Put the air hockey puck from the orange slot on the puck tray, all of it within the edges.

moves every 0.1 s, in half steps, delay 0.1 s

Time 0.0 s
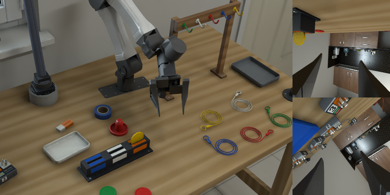C538 R392733474557543430579448532075 L537736534514537408599491512075

hold
L496498499504496501500
L488498498511490506500
L473494494518482511500
L455488487523478515500
L441486483527476516500
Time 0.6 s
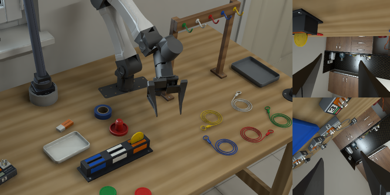C538 R392733474557543430579448532075 L534736533519545413598494519075

L434488482529474516500
L432492482529472516500
L430496483529474516500
L430500479529474516500
L431506475529474516500
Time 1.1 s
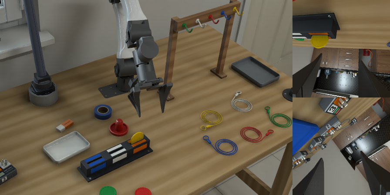C538 R392733474557543430579448532075 L518734528529566431592500539075

L437512474529474518500
L445518474529474518500
L456520481527478514500
L470516489522482511500
L481510495515488506500
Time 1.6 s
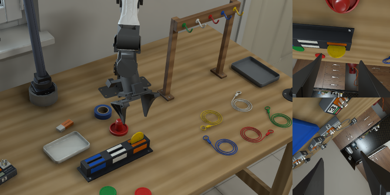C538 R392733474557543430579448532075 L506738523531583453582501557075

L491502497507494503500
L498500498
hold
L498500498500500500496
L503508491
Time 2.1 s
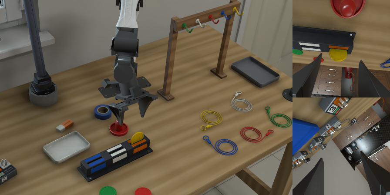C538 R392733474557543430579448532075 L504738523531585458580500560073

L511522478496496501495
L517534465492494501500
L523542464492490503497
L521542468494490503500
L516538475494492503500
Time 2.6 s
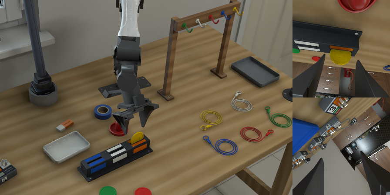C538 R392733474557543430579448532075 L507744517532584456577504563063

L509530482
L506522489
L505514493500498500500
hold
hold
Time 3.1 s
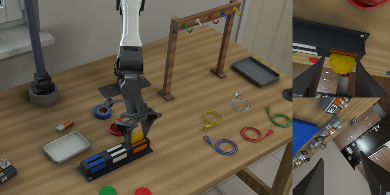C538 R392733474557543430579448532075 L509749513533583455576506565063

L500504502500500500483
hold
hold
L502502500
L502502500
L502502500500500500496
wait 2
L502494500
L502482500
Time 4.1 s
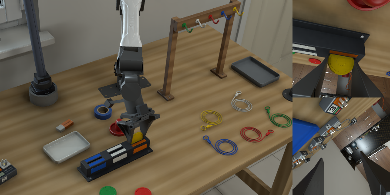C538 R392733474557543430579448532075 L509749513533583455576506565049

L502468498
L498454498
L484452501500504502500
L464456504500510502500
L428470505502516502500
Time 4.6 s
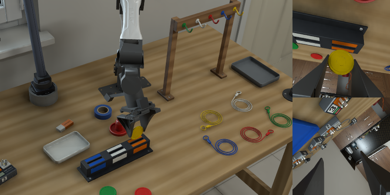C538 R392733474557543430579448532075 L508742513532583455576505564049

L398482508504520501500
L378490511505520503500
L374496512505518503500
L374504512504518501500
L376512510504520501500
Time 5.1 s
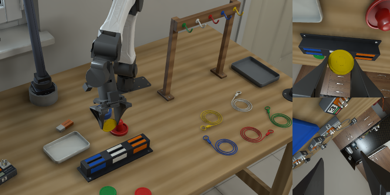C538 R392733474557543430579448532075 L483739516523586454585505552049

L378520509506520501500
L386528508506520501500
L402534506506520501500
L424536504504518501500
L446532503504516501500
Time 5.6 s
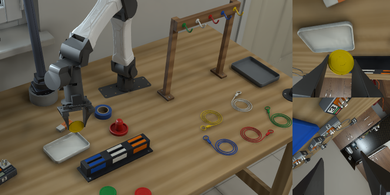C538 R392733474557543430579448532075 L457745518515588454592504538049

L465526499502510502500
L482514499500506502500
hold
hold
hold
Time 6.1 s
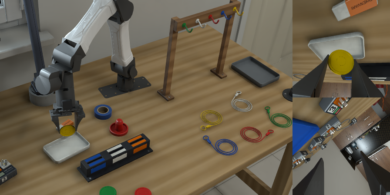C538 R392733474557543430579448532075 L452749518511588454594505533049

L496516499515504504509
L493528493528506508500
L492536491536506508500
L498534490534502509500
L504528487523500506500
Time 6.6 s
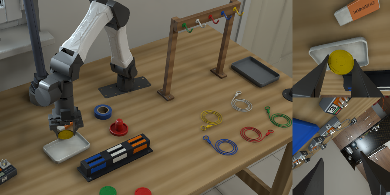C538 R392733474557543430579448532075 L451754517506595469595504531049

L505522483511500502500
L503520483
L502522486
L502524488
L503524493502500500509
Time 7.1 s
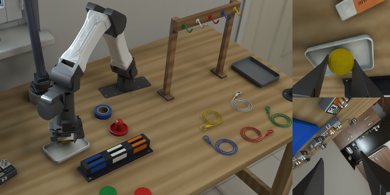C538 R392733474557543430579448532075 L451758513504597475595504531050

L502516498
L502512500
L502508502
hold
hold
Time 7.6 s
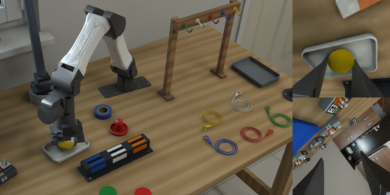C538 R392733474557543430579448532075 L452760512504597475595504531050

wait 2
L500502502502500500510
L500500500
L500498500
L498494498
L500488498
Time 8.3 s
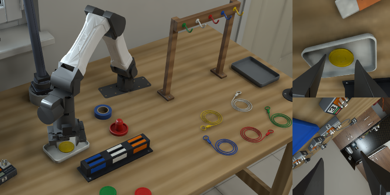C538 R392733474557543430579448532075 L451759512505597476595503531060

L496478501
L498464500494500499500
L500450500486500498515
L497430505475500496500
L494420513473500494500
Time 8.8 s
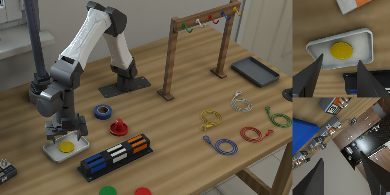C538 R392733474557543430579448532075 L451753512506595471595504531075

L493420521471500495500
L498428525473500494500
L502446522477500494500
L500464514481500495500
hold
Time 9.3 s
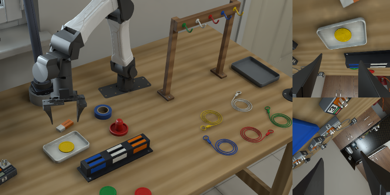C538 R392733474557543430579448532075 L450737516510587451595506529075

L499492504494500499500
hold
hold
hold
hold
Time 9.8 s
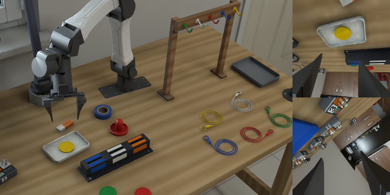C538 R392733474557543430579448532075 L450736517511585449596505529075

hold
hold
hold
hold
hold
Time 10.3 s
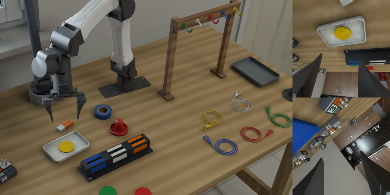C538 R392733474557543430579448532075 L450736517511585449596505529075

done
